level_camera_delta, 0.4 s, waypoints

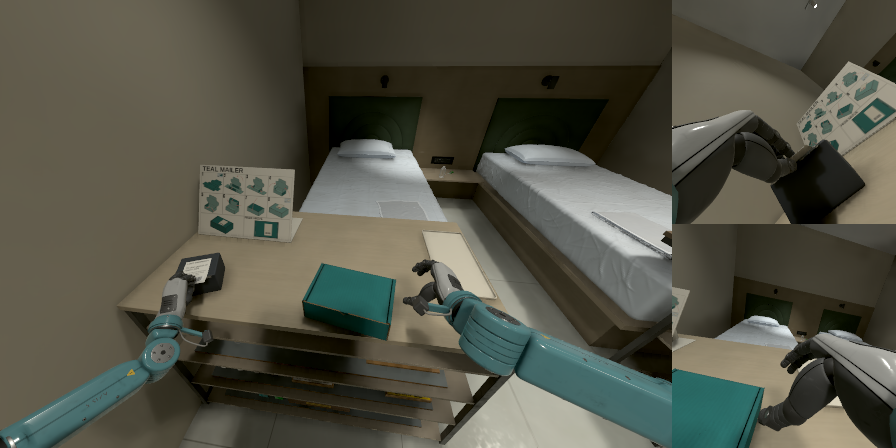R 183 414 359, -37 78 51, 47 -31 82, 68, tips 15 6 124, 21 88 125, 4 88 125. L -425 508 449, -24 49 84, 14 87 -47, 0, tips 15 -41 124, 21 -52 125, 3 -53 126. Base. Head 4 34. Camera 591, 0 56 83, 100 0 0

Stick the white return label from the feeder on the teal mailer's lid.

R500500500500500500501t500500500i500500500m500500500 L503493489499500500500t502485494i499512495m501508496 B500500500 E500500
